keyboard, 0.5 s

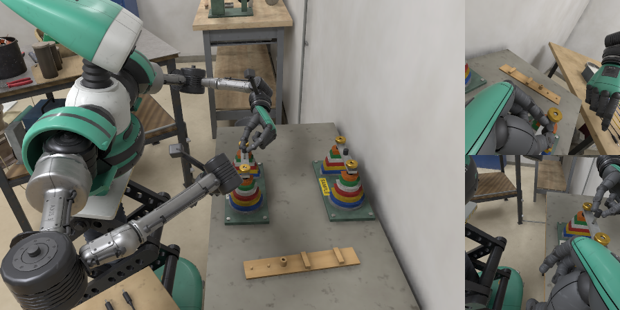R -115 579 690, -48 86 14, 27 -1 96, 25, tips 15 19 124, 15 74 126, 7 44 74, -10 40 66, -21 39 59. L 12 552 857, -62 47 -62, -71 -1 71, 2, tips 15 -35 125, 16 -60 125, 6 -44 67, -10 -42 59, -21 -41 54. Base. Camera 1531, -3 56 83, 100 5 0

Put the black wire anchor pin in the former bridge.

R> x1 L> a1 f3 x2
